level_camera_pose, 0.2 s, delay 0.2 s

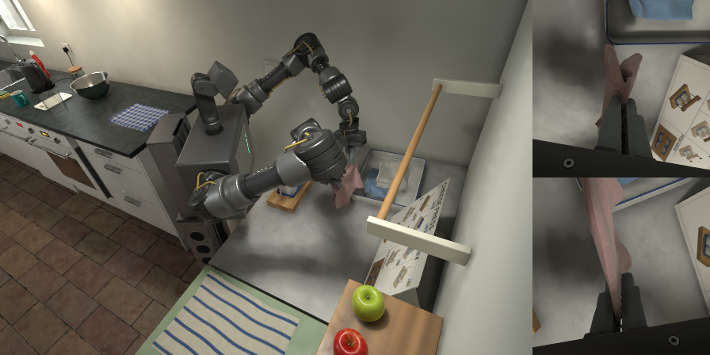R 140 840 862, 36 92 13, 76 -21 -62, 4. L 209 811 958, 3 96 -27, 76 -20 -62, 3. Base. Camera 1026, -10 66 75, 99 14 0
R535710466536592513576479438004 L552703490503596473576480438003 B500500500

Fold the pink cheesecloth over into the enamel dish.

R535710466536592513576480438003 B515501594
